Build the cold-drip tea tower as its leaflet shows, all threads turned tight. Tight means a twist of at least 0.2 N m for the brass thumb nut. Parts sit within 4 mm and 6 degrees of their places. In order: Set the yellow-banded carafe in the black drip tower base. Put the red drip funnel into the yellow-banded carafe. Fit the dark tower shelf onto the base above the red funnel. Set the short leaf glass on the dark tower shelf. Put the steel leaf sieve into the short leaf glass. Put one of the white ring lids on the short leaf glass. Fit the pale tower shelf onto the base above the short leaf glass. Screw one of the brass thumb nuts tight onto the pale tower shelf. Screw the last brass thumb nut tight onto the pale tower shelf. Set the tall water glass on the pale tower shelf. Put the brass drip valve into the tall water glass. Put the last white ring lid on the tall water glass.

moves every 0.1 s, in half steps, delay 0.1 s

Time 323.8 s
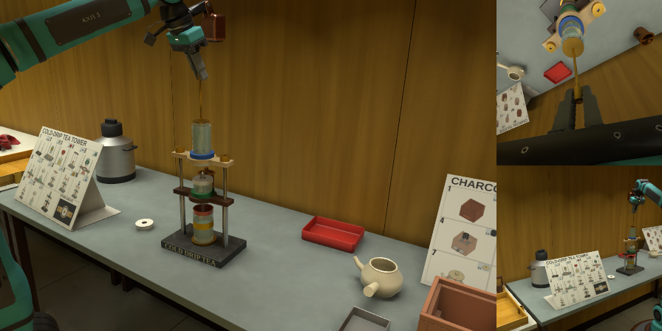C519 R470529506533591524441500581012

R498510499
R498510499
R497510498
R497510498
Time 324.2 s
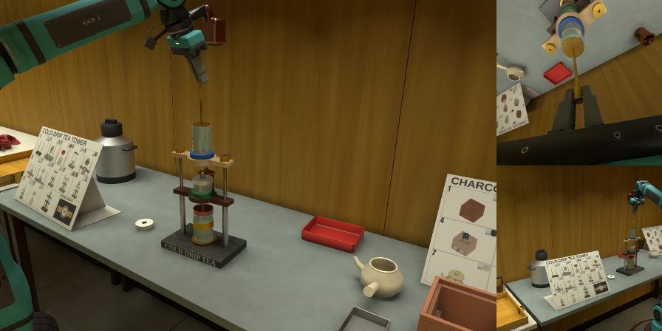C519 R470531507533591524441500581012

R497510498
R498506499
hold
hold
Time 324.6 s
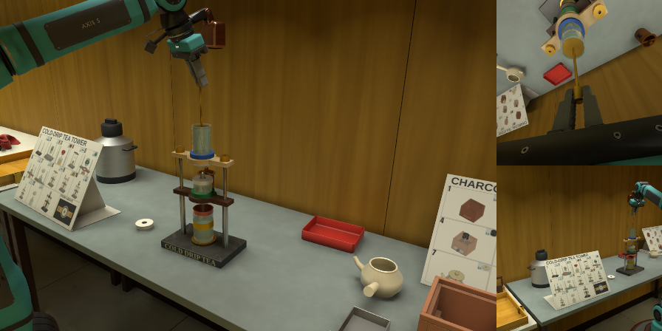C519 R470533507533591524441500581012

hold
R497528498
R498558499
R497584498
R497588498
